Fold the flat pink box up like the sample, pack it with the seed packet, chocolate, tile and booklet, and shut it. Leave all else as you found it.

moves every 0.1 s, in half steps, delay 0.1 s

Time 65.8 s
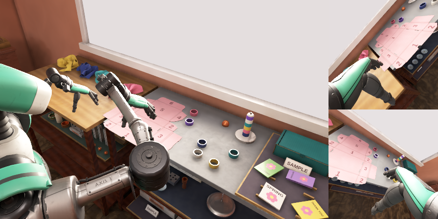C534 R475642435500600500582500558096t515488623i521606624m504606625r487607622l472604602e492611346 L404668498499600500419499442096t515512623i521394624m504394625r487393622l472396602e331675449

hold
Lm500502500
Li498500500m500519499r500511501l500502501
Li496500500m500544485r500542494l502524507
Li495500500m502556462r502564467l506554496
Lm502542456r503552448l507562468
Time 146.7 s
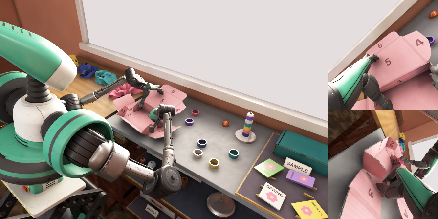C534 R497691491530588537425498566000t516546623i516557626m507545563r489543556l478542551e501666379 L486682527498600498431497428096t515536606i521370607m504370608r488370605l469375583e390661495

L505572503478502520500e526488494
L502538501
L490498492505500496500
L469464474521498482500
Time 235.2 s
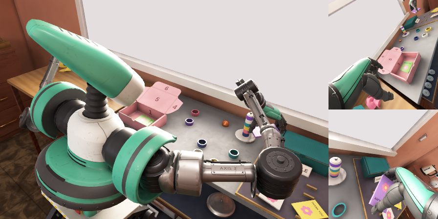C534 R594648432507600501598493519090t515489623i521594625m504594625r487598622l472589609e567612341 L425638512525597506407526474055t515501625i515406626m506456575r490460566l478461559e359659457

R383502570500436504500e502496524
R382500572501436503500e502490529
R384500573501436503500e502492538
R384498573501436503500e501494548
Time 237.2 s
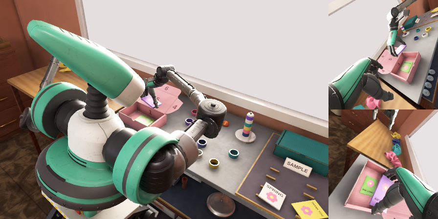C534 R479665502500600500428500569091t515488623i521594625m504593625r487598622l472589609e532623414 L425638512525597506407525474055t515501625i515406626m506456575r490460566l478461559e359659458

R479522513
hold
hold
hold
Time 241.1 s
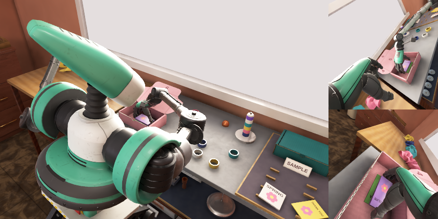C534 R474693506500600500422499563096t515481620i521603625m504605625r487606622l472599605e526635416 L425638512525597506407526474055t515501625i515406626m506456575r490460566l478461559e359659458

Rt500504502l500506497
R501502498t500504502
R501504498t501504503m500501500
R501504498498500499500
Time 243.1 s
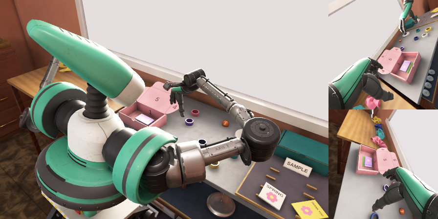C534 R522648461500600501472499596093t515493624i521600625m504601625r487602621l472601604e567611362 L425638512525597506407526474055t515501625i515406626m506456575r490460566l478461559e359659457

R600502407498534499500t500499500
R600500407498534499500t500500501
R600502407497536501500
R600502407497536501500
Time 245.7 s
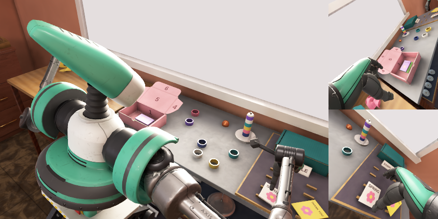C534 R602669386500600500565500576093t515493624i521601626m504601625r487602621l472601604e542621295 L425638512525597506407526474055t515501625i515406626m506456575r490460566l478461559e359659458

R506564497507498508500
R507582495510498510500
R506578494510498510500
R503558495
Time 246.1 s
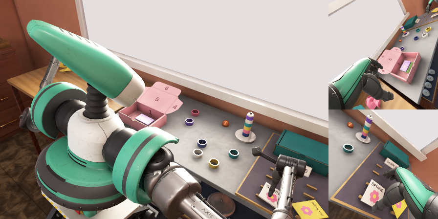C534 R603682386494600505564500576095t515492624i521602625m504601625r487602621l472601604e543620296 L425638512525597506407526474055t515501625i515406626m506456575r490460566l478461559e359659458

R501538498l500501500
R500526500500500500500
R500522500
R500516500
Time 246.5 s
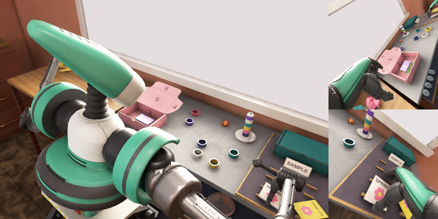C534 R603690385492599507564500577095t515492624i521602625m504601625r487602621l472600605e544620297 L425638512525597506407526474055t515501625i515406626m506456575r490460566l478461559e359659458

hold
hold
Rt500503500m500497500r500497500l500497501
Rt500509500i500494500m500491500r500491500l500493503
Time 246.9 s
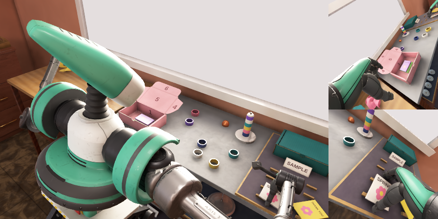C534 R603691385492599507564499577094t515492624i521602625m504601625r487601621l472599605e544620297 L425638512525597506407526474055t515501625i515406626m506456575r490460566l478461559e359659458

Rt500512500i500490500m500488500r500487500l500489504
Rt500512500i500490499m500487500r500488500l500495502
Rt500505500i500491499m500494500r500494500l500498500
Rt500503500i500501500m500500501r501499500l499503499
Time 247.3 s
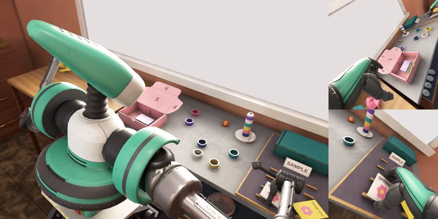C534 R603691385493599507564499577077t515500624i521592625m504592625r487590621l473588610e544620297 L425638512525597506407526474055t515501625i515406626m506456575r490460566l478461559e359659458

Rt500509501i500500501m500500501r501499500
Rt500514501i500498501m500499501
Rt500515501i500495501m500497500
Rt499513500i500494500
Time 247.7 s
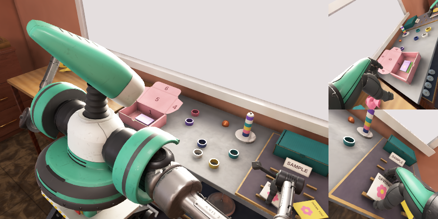C534 R603691385493599507564499577076t516502625i521593626m504593625r488592621l473587610e544620297 L425638512525597506407526474055t515501625i515406626m506456575r490460566l478461559e359659458

hold
hold
hold
R500482500e496506495
R500458500e492506493
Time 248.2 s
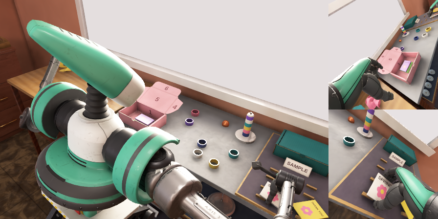C534 R603691385492599507564500577076t515502624i521593625m504592625r488592621l473588610e544621297 L425638512525597506407526474055t515501625i515406626m506456575r490460566l478461559e359659458

R497424505500498500500e490502492
R489400512500496500500e492500493
R468392528500490500500
R451396546500482500500
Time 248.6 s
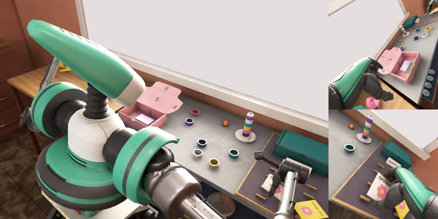C534 R601675387492599507563499578076t515502624i521593625m504593625r488592621l473588610e542621295 L425638512525597506407526474055t515501625i515406626m506456575r490460566l478461559e359659458

R436402561498476499500
R431408567498474499500
R422422574498472499500
R416438577500470500500
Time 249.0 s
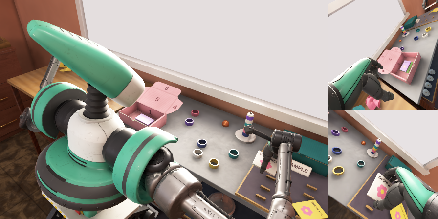C534 R586654401492600504546500589076t515502624i521593625m504593625r488592621l473588610e547619300 L425638512525597506407526474055t515501625i515406626m506456575r490460566l478461559e359659458

R410460583500468500500
R407478588501468498500
R404492591499466497500
R404498591499466497500
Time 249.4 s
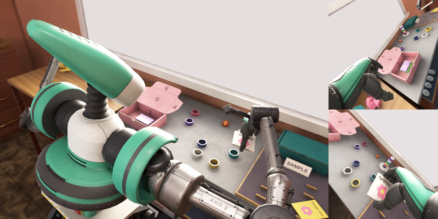C534 R569648417493600503528499596076t515502624i521593625m504593625r488592621l472588609e557617312 L425638512525597506407526474055t515501625i515406626m506456575r490460566l478461559e359659458

R402500590500466500500e545482584
R402500590500466500500e539478590
R405498589501466498500
R405500589501466498500
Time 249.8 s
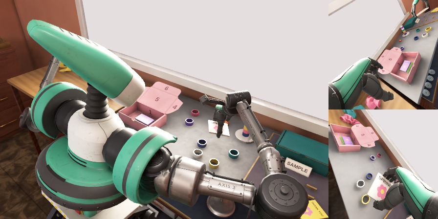C534 R549648435494600500503501600076t515502624i521593625m504593625r488592621l472588609e565613332 L425638512525597506407525474055t515501625i515406626m506456575r490460566l478461559e359659458

R405498589501466498500
R402498590503466499500e509484615
R402500590503466499500e498482618
R404500591504466497500
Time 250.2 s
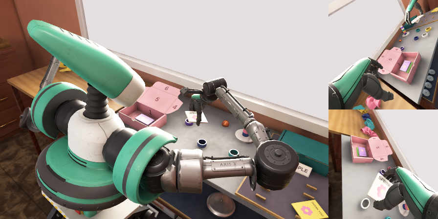C534 R529648454495600499479500598076t515502624i521593625m504593625r488592621l472589609e567610356 L425638512525597506407525474055t515501625i515406626m506456575r490460566l478461559e359659458

R404498591504466497500
R405498589503466499500
R405500589503466499500e455496617
R406506590503466499500
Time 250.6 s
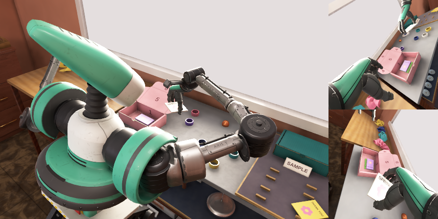C534 R509648473497600498455500589076t515502624i521593625m504593625r488592621l472589609e561609382 L425638512525597506407525474055t515501625i515406626m506456575r490460566l478461559e359659457

R407518588504468497500
R409536585503470499500
R416554581503470499500e424532591
R423568576503472499500
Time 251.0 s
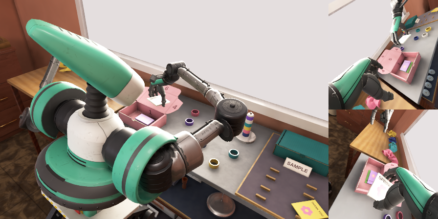C534 R490653490498600498436500577076t515502624i521593625m504593625r488592621l472589609e546614403 L425638512525597506407525474055t515501625i515406626m506456575r490460566l478461559e359659457

R427578574504474497500t498513501m501496500r499497501
R431576567504476497500
R456550542503484499500
Rt500513500i500495501m500496500r500498500
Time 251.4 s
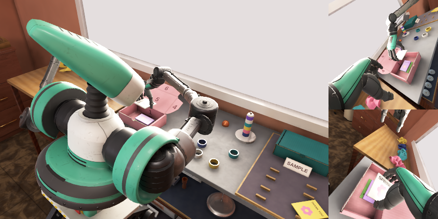C534 R474668505500600499423501563076t514502625i521593625m505593625r487592622l472589609e528623416 L425638512525597506407525474055t515501625i515406626m506456575r490460566l478461559e359659457

R505500503
R507498499
R504504500
R502534501
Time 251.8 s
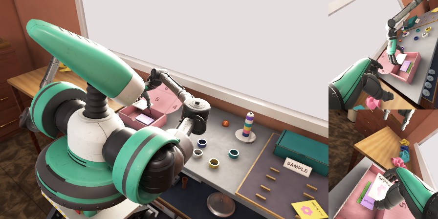C534 R474669505500600500422500563076t514502624i521593626m504593625r487592622l472589609e528623416 L425638512525597506407526474055t515501625i515406626m506456575r490460566l478461559e359659457

R500566500e501528498
R500584500e497536498
R503580499e494538499
R500556500e492528498
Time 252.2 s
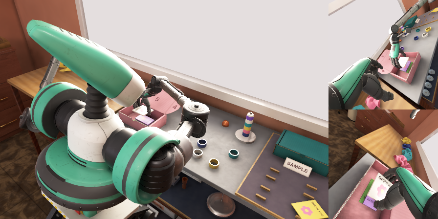C534 R474683506500600499422500563076t514502624i521593626m504593625r487592622l472589609e527630416 L425638512525597506407526474055t515501625i515406626m506456575r490460566l478461559e359659458

R499534497
R500520500
R500520500
hold
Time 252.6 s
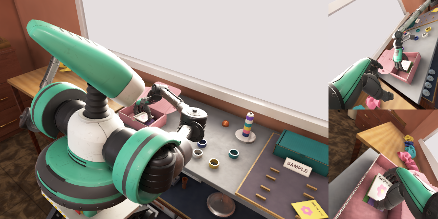C534 R474690506500600499422500563076t514502624i521593626m504593625r487592622l472589609e526633416 L425638512525597506407526474055t515501625i515406626m506456575r490460566l478461559e359659457

Rt501513501
hold
R501506498502500501500
hold
R501506498
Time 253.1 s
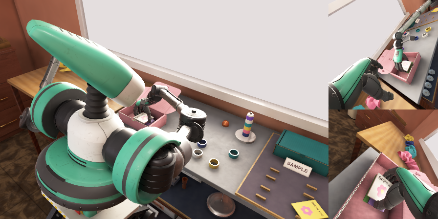C534 R474691506500600500422500563076t514502625i521593626m504593625r487592622l472589609e526633416 L425638512525597506407526474055t515501625i515406626m506456575r490460566l478461559e359659457

R500500500500500500500
hold
hold
hold
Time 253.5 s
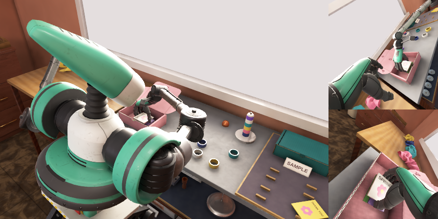C534 R474691506501600500422501563076t515502625i521593626m504593625r487592622l472589609e526633416 L425638512525597506407526474055t515501625i515406626m506456575r490460566l478461559e359659457

R500498500500500500500
hold
hold
hold
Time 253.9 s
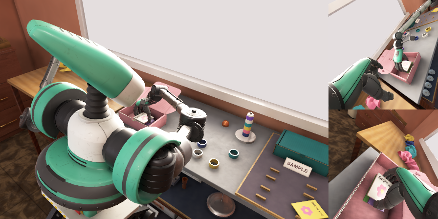C534 R474691506501600500422501563076t515502625i521593626m504593625r487592622l472589609e526633416 L425638512525597506407526474055t515501625i515406626m506456575r490460566l478461559e359659458

Rt501512500
Rt500506500i500497500m500498500r500499500l500501500
Rt499500500i500501500m500501500r500501500l500501500
Rt499499500
Rt500498500i500502500m500502500r500502500l500501500
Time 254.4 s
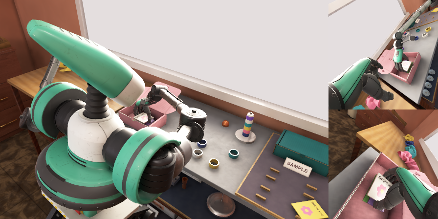C534 R474691506501600500422501563078t515501625i521594626m504594625r487593622l472589609e526633416 L425638512525597506407526474055t515501625i515406626m506456575r490460566l478461559e359659458

Rt500498500i500502500m500502500r500503500l500503499
Rt500497500i500503500m500504500r500504500l500504499
Rt500496500i500503500m500504500r500506500l500508497
Rt500496500i500502500l500507497
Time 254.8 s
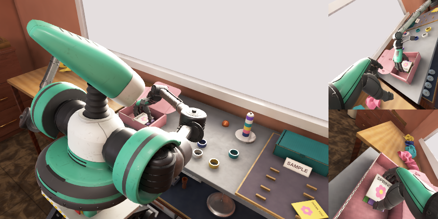C534 R474690506501600500422501563085t515497625i521598626m504598625r487597622l472593608e526633416 L425638512525597506407526474055t515501625i515406626m506456575r490460566l478461559e359659457

Ri500501500r501503500l500507497
Ri500501500
R501502498
R501504498
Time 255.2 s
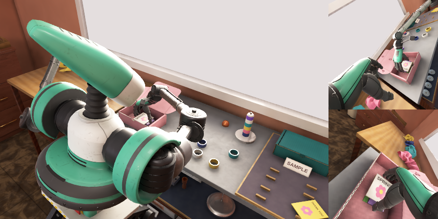C534 R474691506501600500422501563089t515495625i521599625m504599625r488600622l472599605e526633416 L425638512525597506407526474055t515501625i515406626m506456575r490460566l478461559e359659457

R501502498501500503500
R500498500
R501464498
R503414495
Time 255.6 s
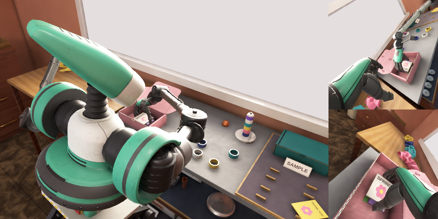C534 R474689506499600500422500563089t515495624i521599625m504599625r488600622l472599605e527632416 L425638512525597506407526474055t515501625i515406626m506456575r490460566l478461559e359659457

R518382485501502498500e538440489
R537382466500504500500e557436472
R558392450498508499500
R571400439499510502500
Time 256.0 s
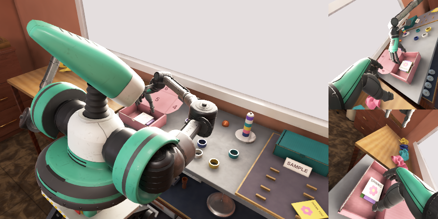C534 R481665500500600501424500565089t515495624i521599625m504599625r488600622l472599605e538620410 L425638512525597506407526474055t515501625i515406626m506456575r490460566l478461559e359659457

R577416431499510502500
R585426426498512499500e575466423
R590446420498512499500e571472414
R596468414497512501500e568488403
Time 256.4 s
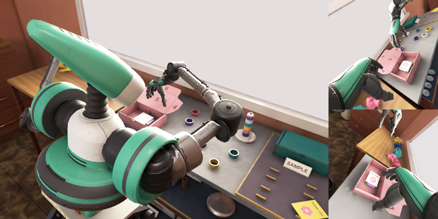C534 R498650485500600501430499571089t515495624i521599625m504599625r488600622l472599605e553613395 L425639512525597506407526474055t515501625i515406626m506456575r490460566l478461559e359659458

R600486411497514501500e561500394
R603498411497514501500e553506388
R603500411497514501500
R603502411497514501500
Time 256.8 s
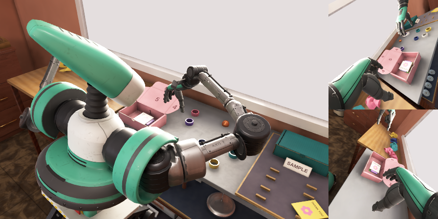C534 R518648466500600501437499578089t515495624i521599625m504599625r488600622l472599605e565614372 L425638512525597506407526474055t515501625i515406626m506456575r490460566l478461559e359659457

R603502411498514499500
R603502409498514499500e512508383
R602502408498514499500e502502389
R603502409497514501500
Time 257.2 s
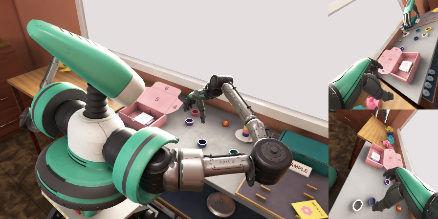C534 R539648448500600501445499584089t515495624i521599625m504599625r488600622l472599605e568616348 L425638512525597506407526474055t515501625i515406626m506456575r490460566l478461559e359659457

R602502411497514501500
R603502411500514500500
R601502410500514500500
R601500410498514499500
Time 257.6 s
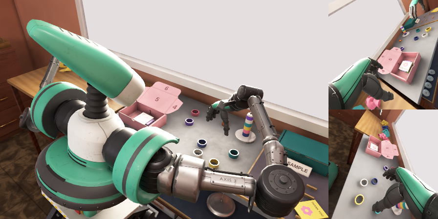C534 R560648429500600501454499589089t515495624i521599625m504599625r488600622l472599605e564618328 L425638512525597506407526474055t515501625i515406626m506456575r490460566l478461559e359659457

R602500412497514501500
R602498412498514499500
R602500412498514499500
R600500411498512499500
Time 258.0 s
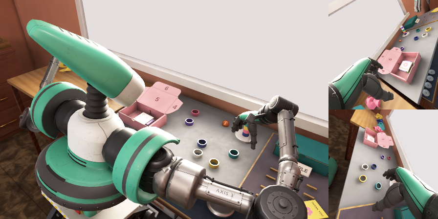C534 R581648411500600500463500593089t515495624i521599625m504599625r488600622l472599605e559618316 L425638512525597506407526474055t515501625i515406626m506456575r490460566l478461559e359659457

R600500411500512500500
R600502411500514500500
R599512413498514499500
R596526414498514499500
